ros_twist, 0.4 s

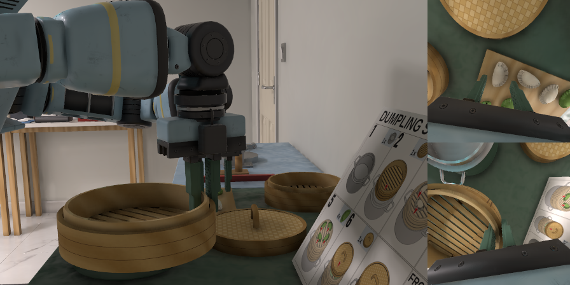R 627 -143 150, 0 1 -100, 81 59 0, 14. L 560 293 62, 0 0 -100, -94 -34 0, 50. Base. Camera 760 -767 335, -18 97 -15, 98 18 -2

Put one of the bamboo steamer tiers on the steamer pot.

right_twist: {linear: {x: -0.065, y: 0.111, z: 0.004}, angular: {x: 0.00, y: 0.00, z: -0.75}}
right_gripper: {position: 0.000}
left_twist: {linear: {x: 0.000, y: 0.000, z: 0.000}, angular: {x: 0.00, y: 0.00, z: 0.00}}
left_gripper: {position: 0.050}
cmd_vel: {linear: {x: 0.000, y: 0.000}, angular: {z: 0.000}}
